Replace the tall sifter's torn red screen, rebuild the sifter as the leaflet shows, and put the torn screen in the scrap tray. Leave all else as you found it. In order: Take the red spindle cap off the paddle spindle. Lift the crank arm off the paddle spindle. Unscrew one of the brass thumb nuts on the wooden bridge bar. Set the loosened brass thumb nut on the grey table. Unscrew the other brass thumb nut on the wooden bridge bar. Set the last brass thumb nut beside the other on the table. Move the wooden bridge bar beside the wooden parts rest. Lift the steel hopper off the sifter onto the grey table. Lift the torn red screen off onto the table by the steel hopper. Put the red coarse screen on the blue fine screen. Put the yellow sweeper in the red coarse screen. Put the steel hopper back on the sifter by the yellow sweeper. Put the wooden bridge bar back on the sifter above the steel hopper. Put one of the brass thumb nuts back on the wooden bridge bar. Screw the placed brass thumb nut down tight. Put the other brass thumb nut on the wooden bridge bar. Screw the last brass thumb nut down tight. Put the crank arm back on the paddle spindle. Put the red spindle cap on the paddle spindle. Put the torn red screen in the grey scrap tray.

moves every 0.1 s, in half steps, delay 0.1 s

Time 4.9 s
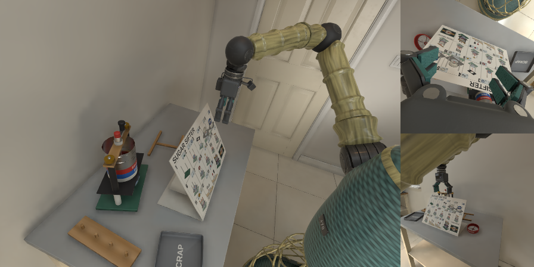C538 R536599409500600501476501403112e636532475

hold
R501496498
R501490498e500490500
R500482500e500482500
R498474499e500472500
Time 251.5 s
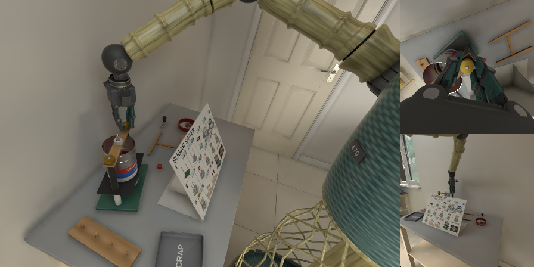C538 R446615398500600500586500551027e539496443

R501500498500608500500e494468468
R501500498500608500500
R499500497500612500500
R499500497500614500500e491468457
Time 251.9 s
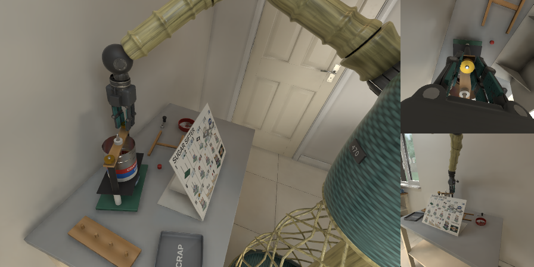C538 R446615398500600500596500473027e537488436

R499500497500614500500
R499500497498616499500
R499500497498618499500
R499500497501620498500e488472441
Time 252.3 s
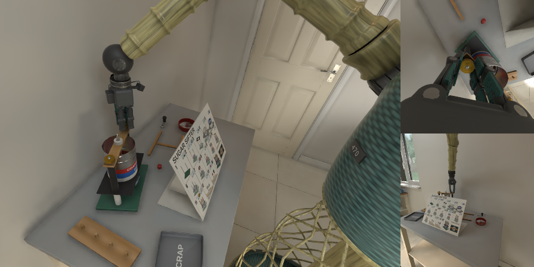C538 R446615398500600500543500410027e535481426

R499500497501618498500
R498500499500618500500
R498500499500618500500
R498500499500618500500
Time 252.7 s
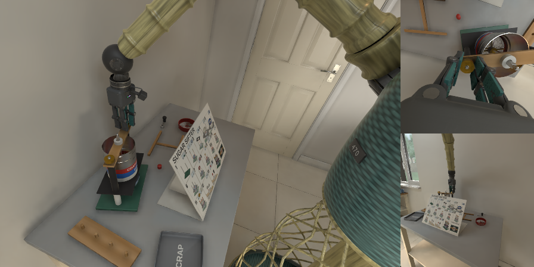C538 R446615398500600500456500410027e533475412

R498500499500620500500e490486429
R500500500501620498500
R500502500501620498500
R500502500501620498500
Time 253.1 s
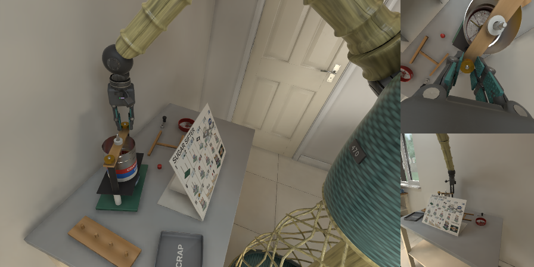C538 R446615398500600500402500479027e531472397

R500502500501620498500e491502427
R500502500501600498500
R500502500501554498500
hold
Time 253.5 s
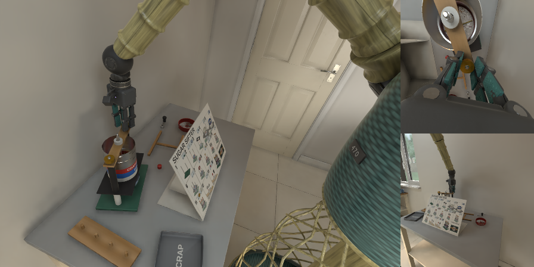C538 R446615398499600500419500559027e529471383

hold
R502500501500500500510
R502500501500500500508
hold
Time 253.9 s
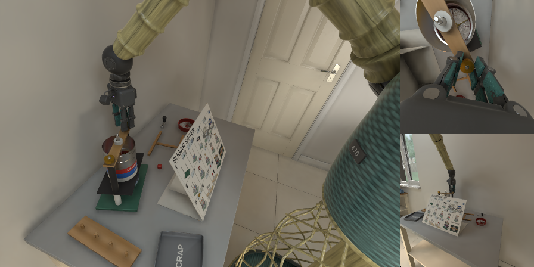C538 R446615398500600500424500565029e529471381

R500500500
R500500500500496500500
R500500500500460500500
R501500498500412500500
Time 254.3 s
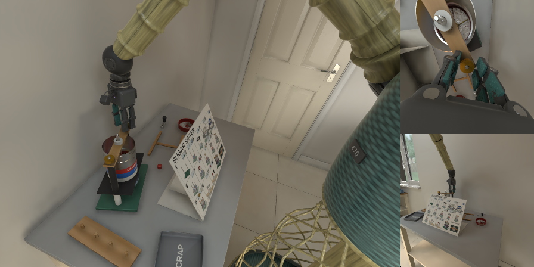C538 R446615398500600500423500564035e529472381

R501500498500386500500
R500500500500380500500e508502577
R500498500500380500500
R500498500500380500500
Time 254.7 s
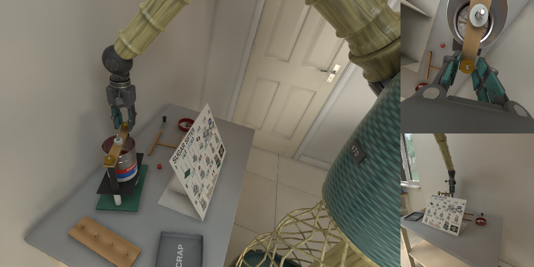C538 R446615398500600500400500494035e530472394

R501500498500380500500e511516575
R500500500500382500500
R500500500499382502500
R501500498499382502500e511526569
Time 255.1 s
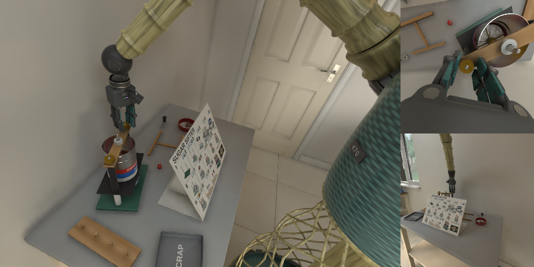C538 R446615398501600500443500418035e532475410

R501500498500382500500
R500500500500384500500
R500500500500384500500e511532561
R500500500499384502500
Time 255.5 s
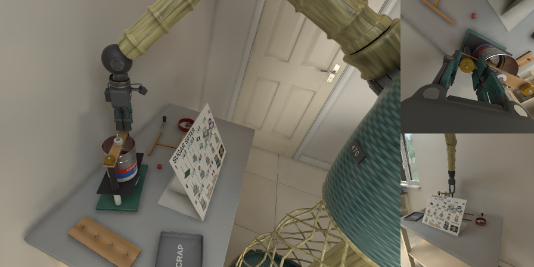C538 R446615398500600500528500404035e535480424

R500498500499386502500
R503500499502386501500e508536545
R501500498502390501500
R501502498500392500500
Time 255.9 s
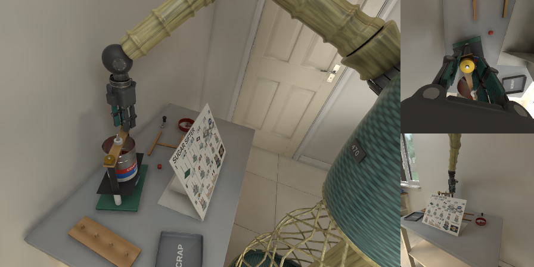C538 R446615398500600500592500460035e537488435

R500500500500392500500e512544546
R501500498500390500500
R499500502500392500500e509538535
R500500500500392500500
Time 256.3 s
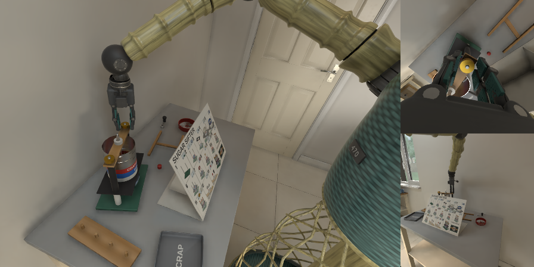C538 R446615398500600500592500539035e539496443

R501500498500392500500
R501500498500394500500e509528524
R501500498500396500487e510546533
R502502501500428500500e509548530
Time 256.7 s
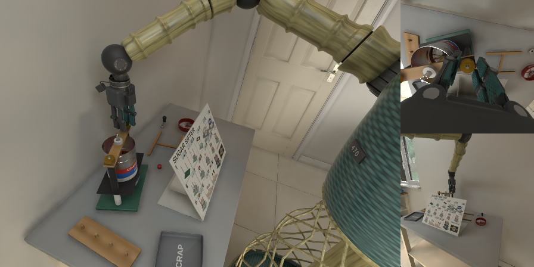C538 R446615398500600500535500594035e540502449

R499500502500468500500
hold
R501500498500502500500
R501500498500534500494e493462477
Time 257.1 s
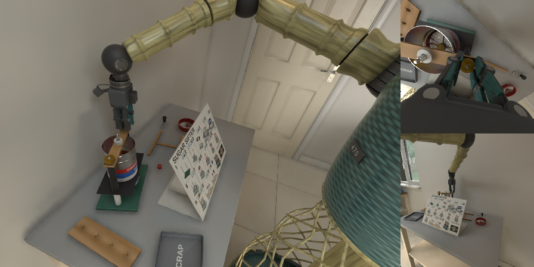C538 R446615398500600500502500600026e541508452

R501500498500578500500e488440460
R501500498500602500500
R501500498500608500500
R500500500500608500500
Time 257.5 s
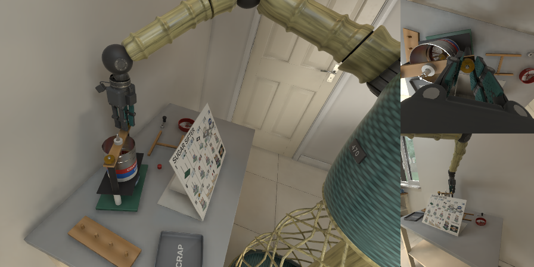C538 R446615398500600500548500588025e540500447

R500500500500610500500e492470472
R501500498501610498500
R501500498501608498500
R501500498501608498500e491468463
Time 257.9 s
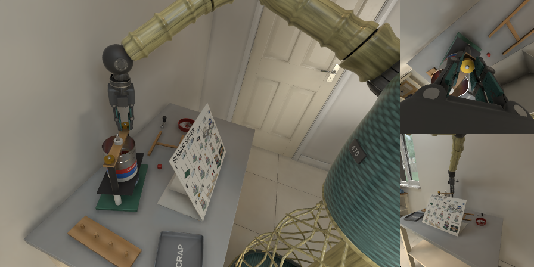C538 R446615398500600500597500525025e539493441

R501500498501612498500
R501500498501614498500
R501500498501614498500e490468454
R501500498501614498500
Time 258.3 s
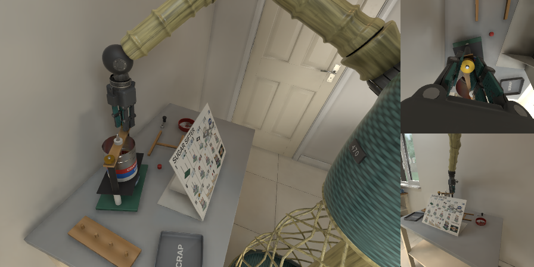C538 R446615398500600500584500445025e537485432

R501500498498616499500
R501500498498618499500
R501500498501618498500e489474439
R501500498501620498500
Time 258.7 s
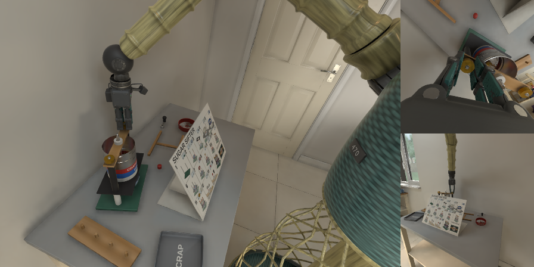C538 R446615398499600500512500401025e534478421

R501500498501618498500
R501500498501618498500
R501500498501620498500
R501500498501620498500e490488429
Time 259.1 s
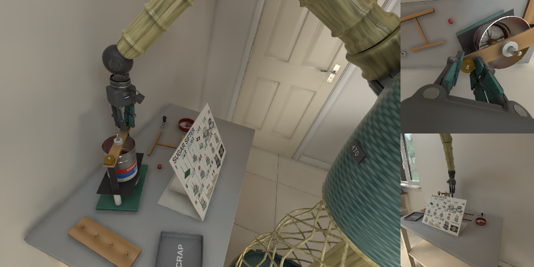C538 R446615398500600500430500428025e532474407

R501502498501618498500
R501502498501620498500
R501502498501620498500
R501502498501618498500e491504427
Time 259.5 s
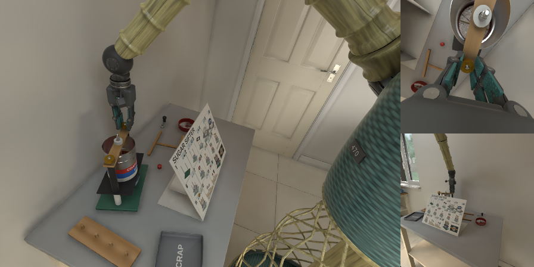C538 R446615398500600499401500510025e530471391

R501502498501582498500
R500502500501534498500
hold
R500500500500500500500
